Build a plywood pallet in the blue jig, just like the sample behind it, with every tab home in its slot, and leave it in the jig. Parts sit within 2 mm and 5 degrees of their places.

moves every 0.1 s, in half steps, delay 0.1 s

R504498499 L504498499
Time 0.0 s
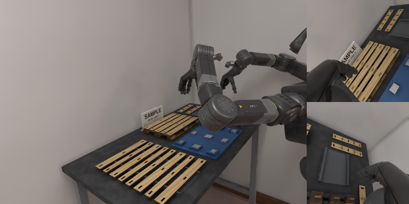C515 R609574553500600500460500592096t515488623i521606624m504606625r487607622l472604602e694540555 L544560492500600500540500408096t515512623i521394624m504394625r487393622l472396602e547556406

hold
Li501500500r500511501l500502501
L502496499i502500500m501500500r500542494l502524507
Lm502500500r502564467l506554496
Li502500500r503553448l507562468
Lr502525453l504539454
Lr501504475l501512464
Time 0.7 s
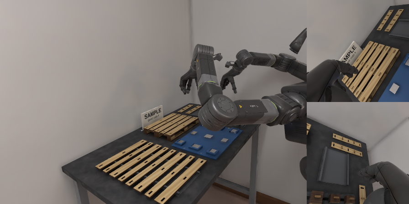C515 R609574553500600500460500592096t515488623i521606624m504606625r487607622l472604602e694540555 L544560492500600500540500408096t515512623i523395624m506394625r490460582l478458588e547556406

Ll501500483
Lr500500497l501500495
Ll501500496 B499503505
Ll500500498 B498510516
B495521532
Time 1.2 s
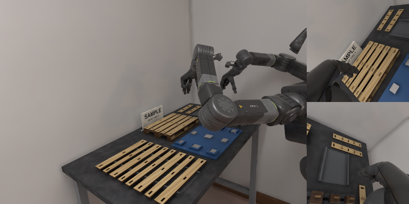C515 R608574552500600500459500591096t515488623i521606624m504606625r487607622l472604602e690540554 L543560490500600499541500409096t515512623i524395624m506394625r490460566l479461560e547556402

B493531547
B490538559
B488543568
B487545572
B488544570
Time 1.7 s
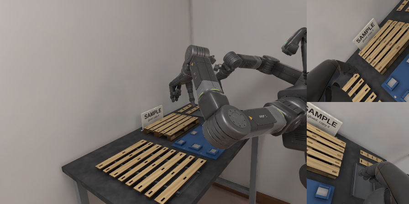C515 R577575527500600500444500583096t515488623i521606624m504606625r487607622l472604602e661540544 L525560455500600500556500417096t515512623i524395624m506394625r490460566l478461560e544557371

B489541565
R505498505 B491535556
B493528544
B495519530
B498509514
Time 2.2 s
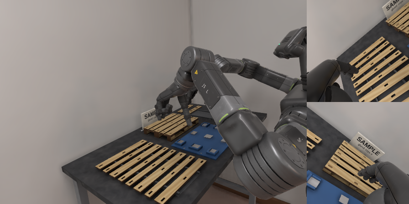C515 R545574487500600500426500567096t515488623i521606624m504606625r487607622l472604602e622540523 L511560404500600500574500433096t515512623i524395624m506394625r490460566l478461560e550555326

hold
hold
hold
hold
hold
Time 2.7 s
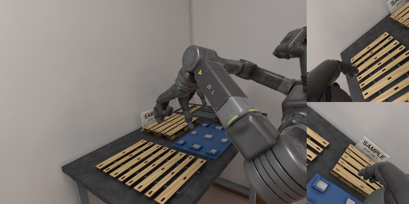C515 R544574485500600500425500566096t515488623i521606624m504606625r487607622l472604602e620540522 L511560403500600499575500434096t515512623i524395624m506394625r490460566l478461560e550556325

hold
hold
hold
hold
hold
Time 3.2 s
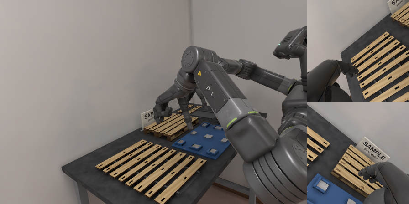C515 R544574485500600500425500566096t515488623i521606624m504606625r487607622l472604602e620540522 L511560402500600500575500434096t515512623i524395624m506394625r490460566l478461560e550556325

R519500518500498500500
R540502539500496500500
R561504564500494500500
R574506579500494500500
R581508586500494500500e592520572
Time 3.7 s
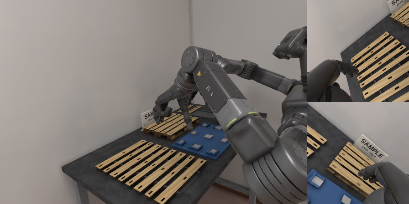C515 R552575493500600500423500564096t515488623i521606624m504606625r487607622l472604602e631543533 L511560402500600500575500434096t515512623i524395624m506394625r490460566l478461560e550556325

R581510586500492500500e601518566
R581510586500492500500
R583510583500492500500
R586508580499492498500
R590510577499492498500
